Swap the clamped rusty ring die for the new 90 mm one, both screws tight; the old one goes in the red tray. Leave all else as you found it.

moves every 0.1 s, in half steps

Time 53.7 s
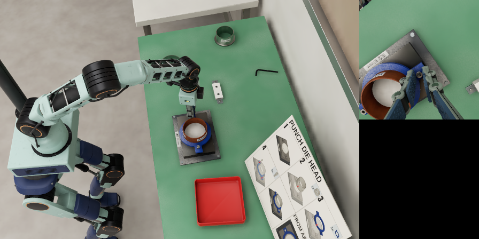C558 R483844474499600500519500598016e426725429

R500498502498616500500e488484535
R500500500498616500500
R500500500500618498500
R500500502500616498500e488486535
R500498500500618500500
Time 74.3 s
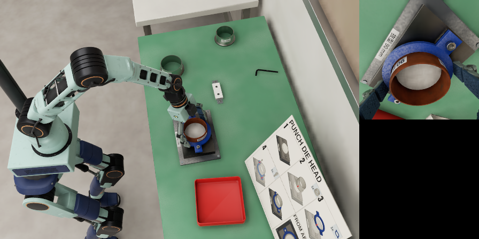C558 R487849455527595485548500588124e419717432

R500508500500500500514
R498508500
hold
hold
hold
hold
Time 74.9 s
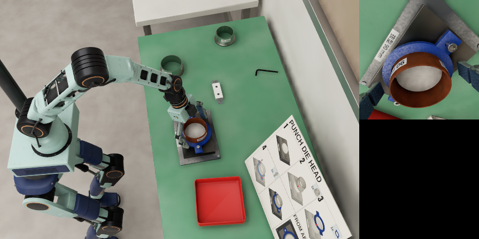C558 R486850455527595485548500588138e420718433

R500484500
R500464500
R498442500
R500430498
R501438494502504502500
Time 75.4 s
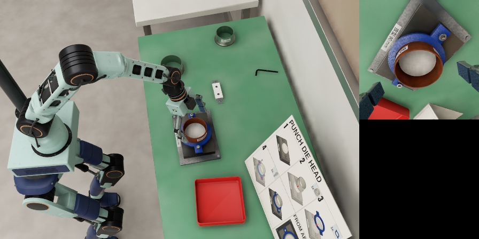C558 R486837455527595485548500588138e413712431

R502456491505508503460
R504476487507512505460
R503488483507514507460
R504496479510518508460
R504498477510522508460
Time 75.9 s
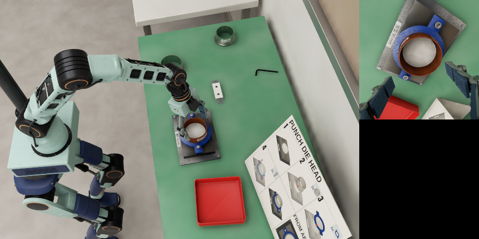C558 R487832450520597489560497580096e411711426

R503500473510522508460e509512470
R505500473510522510460
R505500473510522510460
R503502475510524510461
R503502475510524508500
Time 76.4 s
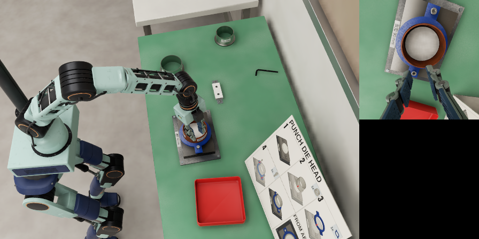C558 R488832444510599494575496566031e414715419

R505502475508522511500
R504504477506520509500
R503508481505520507500
R501518484503520507500
R504528487503518506500
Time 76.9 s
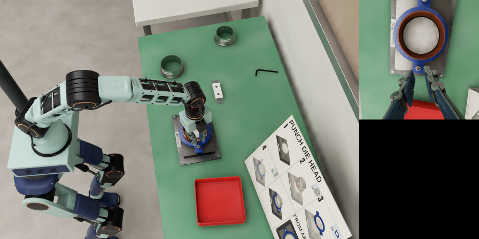C558 R489835438500600499588500548021e417719415

R501536496502514502500
R500532498500510500500
R500520502500506500500
hold
hold
hold
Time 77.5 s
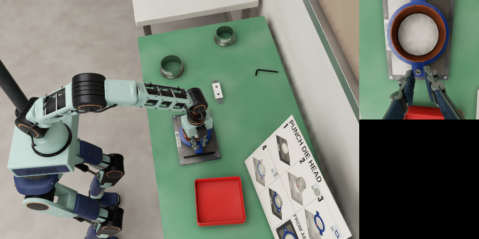C558 R489841438500600500591500542021e420722415

R498506498
R498514498
R498516498
R498514500
hold
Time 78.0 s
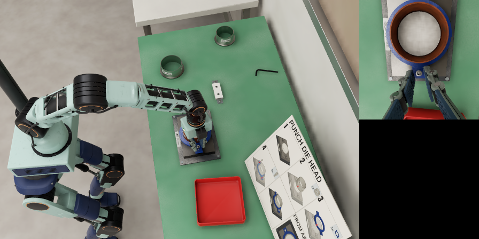C558 R489843437500600500591500542021e421723415

hold
R500500500500500500486
hold
hold
hold
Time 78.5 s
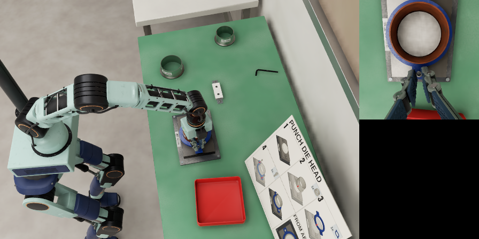C558 R489844437500600500591500542012e421723415

hold
hold
hold
hold
R500500500500476500500e499506486
R500500500500448500500
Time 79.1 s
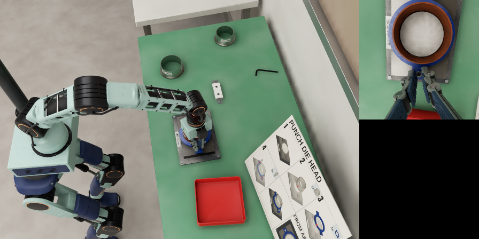C558 R489844437500600500585500552012e421723414

R500500500500420500500
R500500500500398500500
R500500498500390500500e500518459
R500500498500388498500
R500500498500388500500
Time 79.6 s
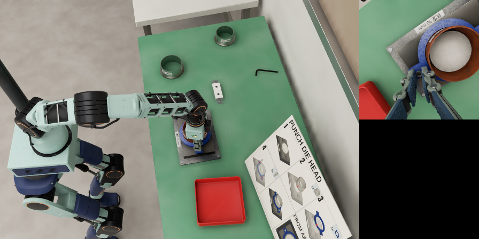C558 R489844438500600500505500600012e421727405

R498500498500386500500e501526463
R500500498500386500500
R500500498500386500500
R502500498500390500500e504530465
R502500500502390500500
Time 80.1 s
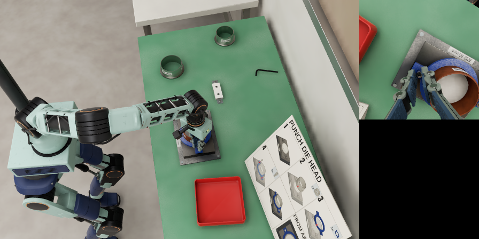C558 R489844437500600500415500552012e422734396

R500500500502388500500
R500500500500386500500e501530473
R500500500500388500500
R498500500500390500500
R498500500500390498500e502528477
